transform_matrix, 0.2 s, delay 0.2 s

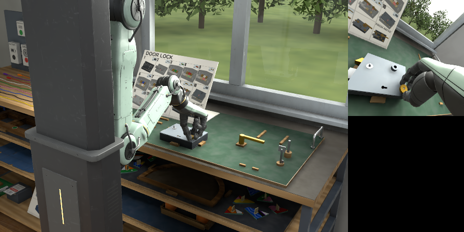R 486 -5 65, 0 0 -100, 91 -41 0, 9, tips 9 39 147, 33 69 151, 7 67 149, -13 52 67. Base. Camera -799 -758 735, 78 51 -37, 55 -83 1
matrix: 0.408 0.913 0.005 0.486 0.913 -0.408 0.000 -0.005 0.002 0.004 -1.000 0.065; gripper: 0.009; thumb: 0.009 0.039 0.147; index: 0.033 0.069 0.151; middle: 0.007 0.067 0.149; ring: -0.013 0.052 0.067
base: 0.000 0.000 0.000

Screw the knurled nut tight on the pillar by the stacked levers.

matrix: 0.419 0.908 0.002 0.488 0.908 -0.419 0.001 -0.002 0.002 0.001 -1.000 0.066; gripper: 0.013; thumb: 0.010 0.037 0.147; index: 0.032 0.071 0.151; middle: 0.007 0.069 0.149
